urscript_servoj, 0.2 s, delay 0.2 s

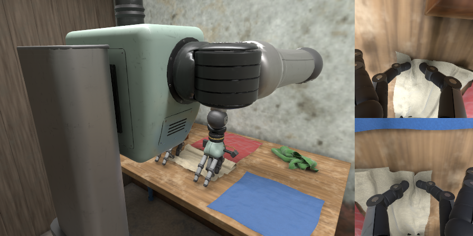R joints 90 12 -117 108 -64 -7 5, 395 -23 16, -2 1 -100, -100 -1 2, 12, tips 0 -19 142, 23 97 134, 0 11 143, -23 96 134. L joints 94 40 -123 118 -62 -11 -15, 407 204 16, -1 1 -100, 100 1 -1, 15, tips 0 20 142, 23 -96 135, 0 -13 143, -23 -97 134. Torso joints 788. Base. Camera -287 -435 520, 71 63 -32, 66 -75 -2
servoj([1.5787, 0.2015, -2.0397, 1.8916, -1.1134, -0.1137, 0.0794]) # right
rq_move(230) # right
set_thumb([0.000, -0.019, 0.142]) # right
set_index([0.023, 0.097, 0.134]) # right
set_middle([0.000, 0.011, 0.143]) # right
set_ring([-0.023, 0.096, 0.134]) # right
servoj([1.6323, 0.7062, -2.1403, 2.0665, -1.0863, -0.1943, -0.2619]) # left
rq_move(224) # left
set_thumb([0.000, 0.020, 0.142]) # left
set_index([0.023, -0.096, 0.135]) # left
set_middle([0.000, -0.013, 0.143]) # left
set_ring([-0.023, -0.097, 0.134]) # left
set_torso([0.788])
set_base([0.000, 0.000, 0.0000])

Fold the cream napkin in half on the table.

servoj([1.5763, 0.2012, -2.0412, 1.8836, -1.1118, -0.1076, 0.0727]) # right
rq_move(185) # right
set_thumb([0.000, -0.028, 0.146]) # right
set_index([0.023, 0.102, 0.129]) # right
set_middle([0.000, 0.022, 0.146]) # right
set_ring([-0.023, 0.103, 0.129]) # right
servoj([1.6286, 0.7038, -2.1416, 2.0570, -1.0850, -0.1870, -0.2675]) # left
rq_move(188) # left
set_thumb([0.000, 0.026, 0.145]) # left
set_index([0.023, -0.102, 0.129]) # left
set_middle([0.000, -0.022, 0.146]) # left
set_ring([-0.023, -0.102, 0.130]) # left
